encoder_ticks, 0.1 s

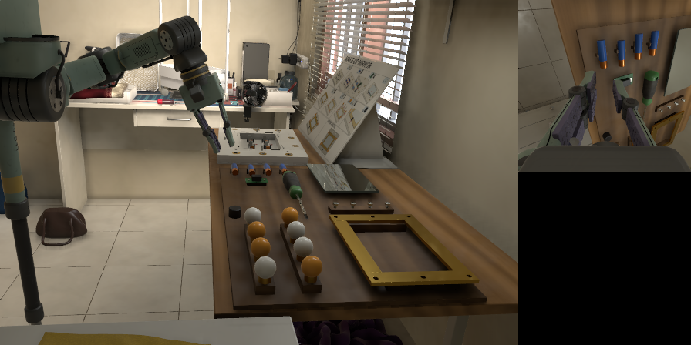R joints -89 89 67 139 90 89 44, 600 99 96, 39 -3 -92, 92 -6 39, 23. Torso joints 589. Base. Camera 612 -876 366, 7 94 -33, 100 -6 5
1040,3066,2813,3626,3068,3063,2545,23,589,0,0,2048

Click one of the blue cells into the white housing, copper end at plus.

1013,3047,2869,3633,3155,3043,2496,23,589,0,0,2048
